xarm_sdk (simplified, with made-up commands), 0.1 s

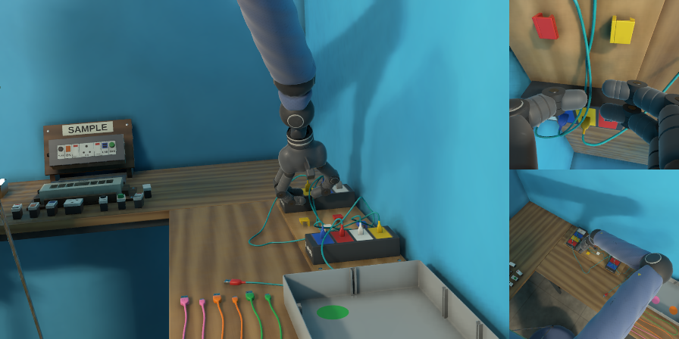R 846 46 58, 20 42 -89, -97 20 -12, 15, tips 0 -20 158, 15 18 160, -15 18 160. Base. Camera 338 -1481 537, 23 94 -24, 96 -26 -6
arm.set_servo_cartesian([846.0, 46.0, 57.9, -172.0, 26.6, -98.2])
arm.set_gripper_position(86)
arm.move_thumb(0.0, -19.7, 158.2)
arm.move_index(15.2, 18.2, 160.2)
arm.move_middle(-15.2, 18.3, 159.8)
base.move(0.0, 0.0, 0.0)

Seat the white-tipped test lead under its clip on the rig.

arm.set_servo_cartesian([845.7, 46.2, 54.3, -172.0, 26.6, -98.2])
arm.set_gripper_position(87)
arm.move_thumb(0.0, -19.0, 158.3)
arm.move_index(15.2, 18.4, 160.3)
arm.move_middle(-15.2, 18.7, 160.1)
base.move(0.1, 0.0, 0.0)
